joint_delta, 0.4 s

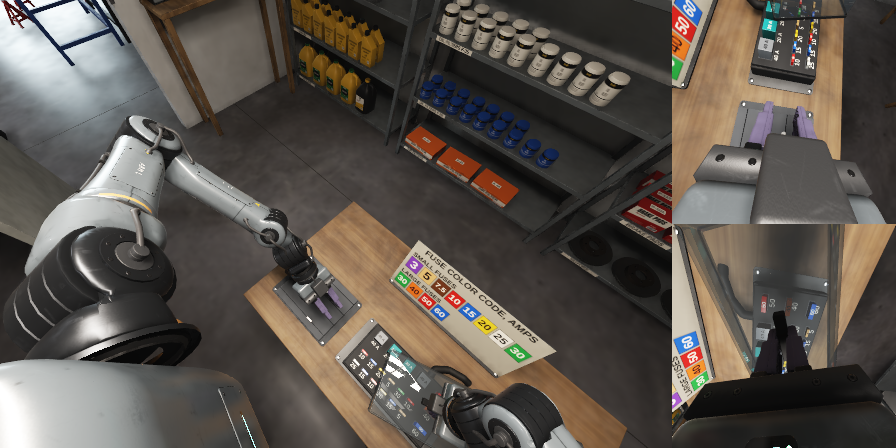R joints 76 30 -110 111 -68 -20 49, 353 -125 147, 0 0 -100, -86 -51 0, 13. L joints 27 73 -82 116 -18 4 30, 276 197 116, 13 -70 -70, -98 -19 0, 31. Torso joints 737. Base. Camera 196 55 893, 26 40 -88, 84 -55 0

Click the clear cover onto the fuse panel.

R466361491438496482772487 L500500500501500500500500 B500500500
